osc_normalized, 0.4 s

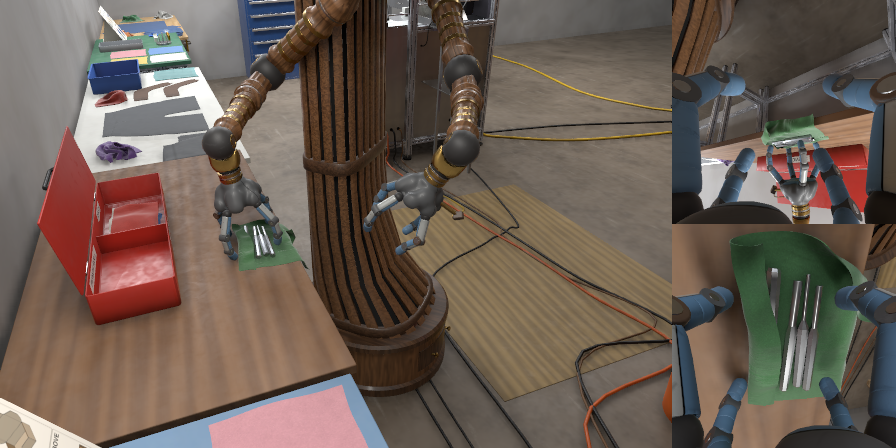R -121 -587 878, 12 12 -99, 99 1 12, 149, tips 0 -84 179, 84 0 179, 0 84 179, -86 -1 178. L 241 -474 932, -56 -12 -82, 71 -57 -40, 119, tips 0 70 179, 70 0 179, 0 -69 179, -69 0 179. Base. Camera 654 -1505 1599, -42 75 -51, 88 47 -3

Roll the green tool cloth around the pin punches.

[-0.015, -0.018, 0.003, -0.001, -0.001, 0.011, -0.54, 0.000, -0.005, -0.008, 0.000, 0.000, 0.000, 0.000, 0.000, 0.000, 0.010, 0.002, -0.001, 0.000, 0.000, 0.000, 0.000, 0.000, 0.000, -0.22, 0.000, 0.000, 0.000, 0.000, 0.000, 0.000, 0.000, 0.000, 0.000, 0.000, 0.000, 0.000, 0.000, 0.000, 0.000]
